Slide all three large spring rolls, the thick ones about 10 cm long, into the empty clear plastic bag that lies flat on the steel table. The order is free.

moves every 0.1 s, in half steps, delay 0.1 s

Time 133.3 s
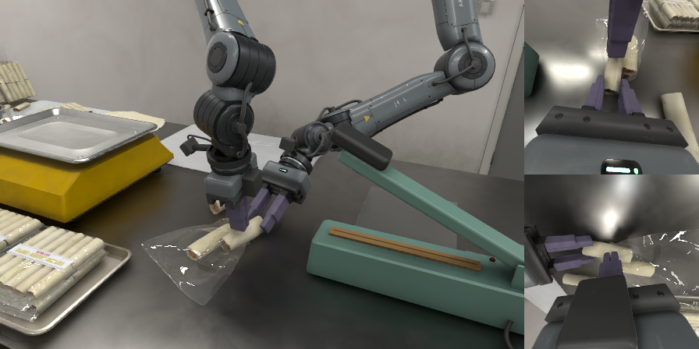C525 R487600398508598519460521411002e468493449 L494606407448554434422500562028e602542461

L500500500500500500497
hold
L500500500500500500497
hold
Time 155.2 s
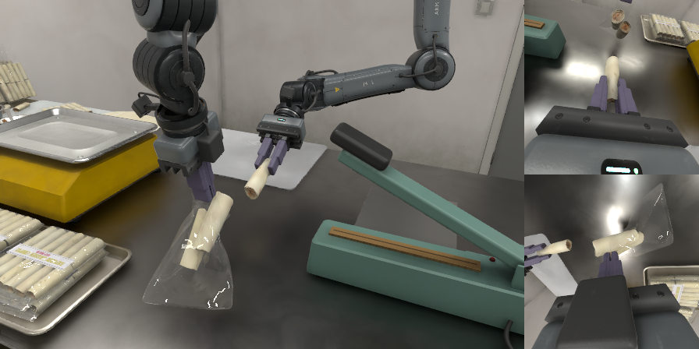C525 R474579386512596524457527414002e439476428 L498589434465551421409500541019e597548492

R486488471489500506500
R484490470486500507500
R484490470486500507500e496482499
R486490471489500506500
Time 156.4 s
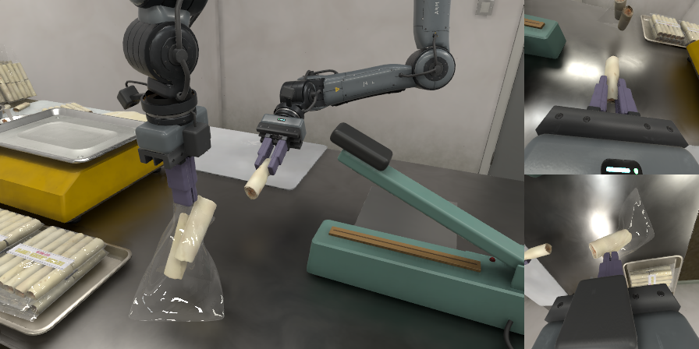C525 R469575376504599510456511411002e438472428 L498589434465551421409500541019e597548492

R500456500 L496536491
R498448498502500498500 L496538489
R498452498 L498534491
R500452500 L499532494
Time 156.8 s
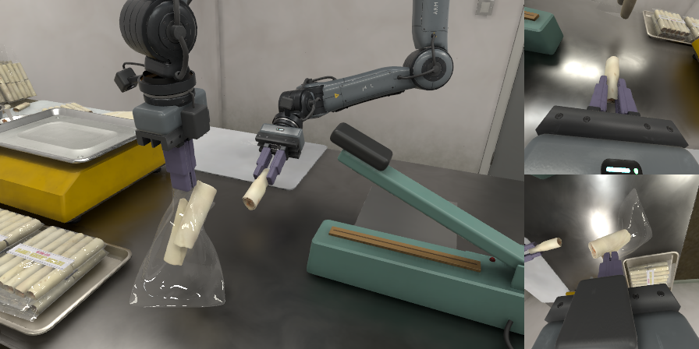C525 R469567375505599510456512411002e436468429 L497596433465550421409500541019e596548492

R502452500502500498500 L499528494
R500452500e500460502 L497526495
R500454500502500500500e504456501 L498522498
R500472500e502478500
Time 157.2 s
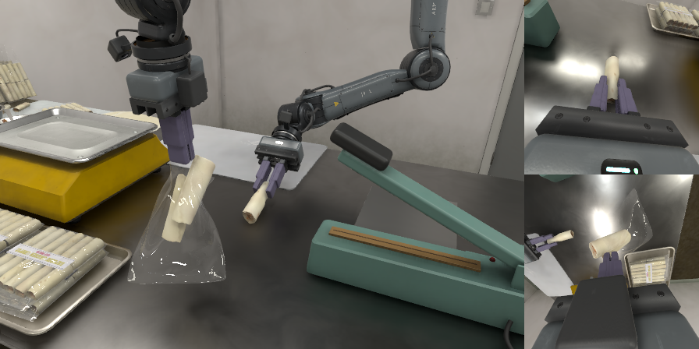C525 R469557375506599512456513411002e435461429 L497602431465550421409500541019e594549492

R500492500e502492500 L500502500
hold
hold
hold
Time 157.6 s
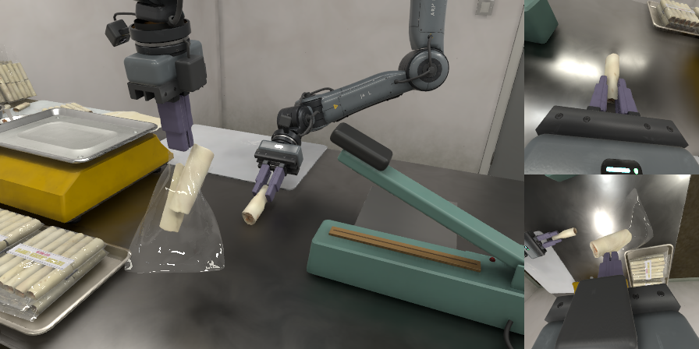C525 R469553376506599513456514411002e435458429 L497604431465551421409500541019e594549493

hold
L500500500500500500526
hold
hold
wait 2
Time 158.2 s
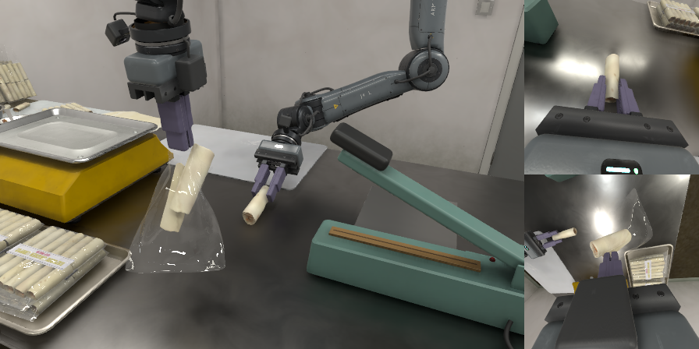C525 R469553376506599512456514411002e435458429 L497604431465551421409500541030e594549493

hold
hold
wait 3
L502476500
L502454500498500502500
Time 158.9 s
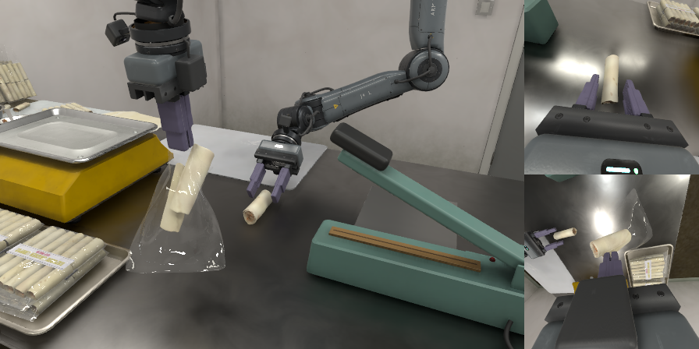C525 R469553376506599512456514411002e435458429 L497603431465551421409500541045e594549493

L495450487493500503500
L487454473491500504500
L480456457487502505500
L478462449484504507500e489490465
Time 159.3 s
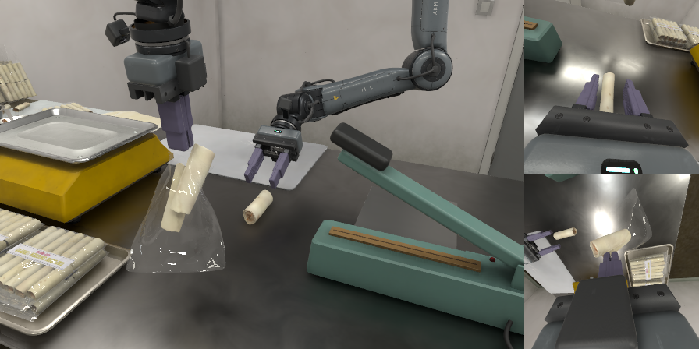C525 R469553376505599512456514411002e435458429 L495592427463545419409500541045e595548490

L475468444484504507500
L472472439484504507500
L472476439484504509500
L471480441484504509500
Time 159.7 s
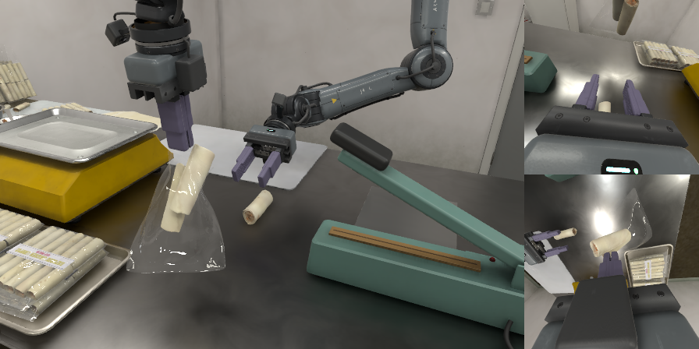C525 R469553376505599512456514411002e435458429 L489585414458533415410500544045e591546483

L473486443487502505500
L474488446489502506500
L474490446489504506500
L478490449491504504500
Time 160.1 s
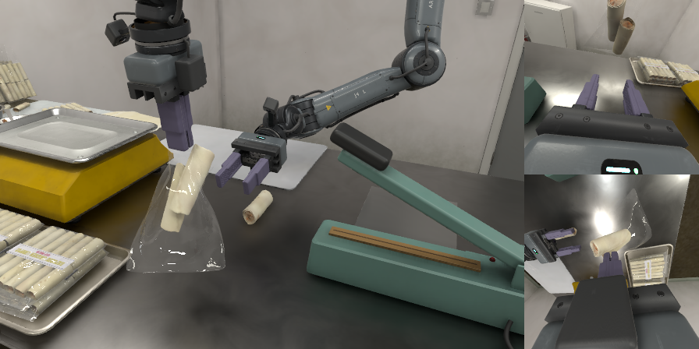C525 R469553376505599512456514411002e435458429 L483582402455522413411500546045e585544477

L486494471495502503500
L496498491
hold
hold
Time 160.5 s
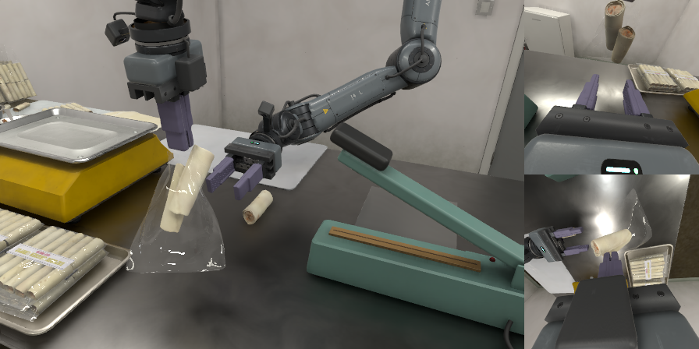C525 R469553376506599513456514411002e435458429 L480581396454518413412500547045e580543474

hold
hold
hold
L493494484498500500474
L484488470
